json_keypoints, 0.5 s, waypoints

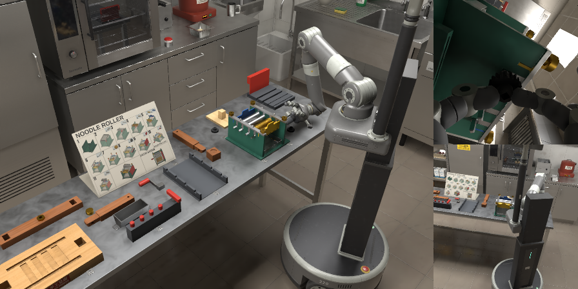R 398 -14 959, 48 87 8, -42 14 90, 12, tips 0 -19 157, 30 94 176, 0 16 159, -30 96 176. Base. Camera 1 1775 2115, 32 -74 -59, -92 -40 1
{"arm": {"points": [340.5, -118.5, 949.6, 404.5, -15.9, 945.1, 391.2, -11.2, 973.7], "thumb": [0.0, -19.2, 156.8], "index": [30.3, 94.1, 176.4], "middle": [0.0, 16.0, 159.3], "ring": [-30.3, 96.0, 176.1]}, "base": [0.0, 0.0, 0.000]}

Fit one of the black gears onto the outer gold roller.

{"arm": {"points": [345.4, -106.3, 950.1, 407.1, -2.8, 950.6, 398.6, 0.1, 968.9], "thumb": [0.0, -6.2, 150.3], "index": [30.3, 94.0, 176.4], "middle": [0.0, -5.1, 147.6], "ring": [-30.3, 95.7, 176.2]}}
